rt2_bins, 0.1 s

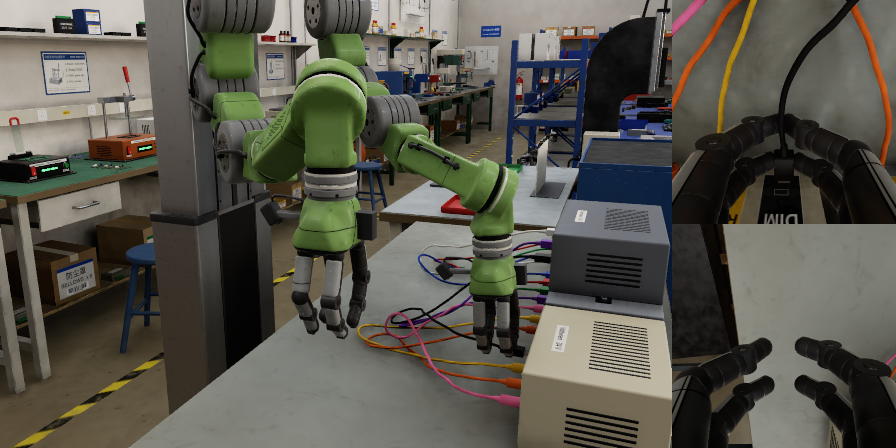R 359 -441 191, 0 -1 -100, -1 100 -1, 18, tips 19 -17 146, 18 17 147, -18 17 147, -18 -17 147. L 502 -128 46, 11 -1 -99, 1 100 -1, 0, tips 19 3 145, 18 -6 146, -18 -13 145, -18 14 145. Base. Camera 654 -1066 487, -41 88 -25, 91 42 -2

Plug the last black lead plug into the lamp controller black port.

0 128 128 128 128 128 128 218 128 128 128 128 128 128 128 128 128 128 128 128 125 128 130 128 132 128 254 128 128 128 128 128 128 128 128 128 128 128 128 128 128 128
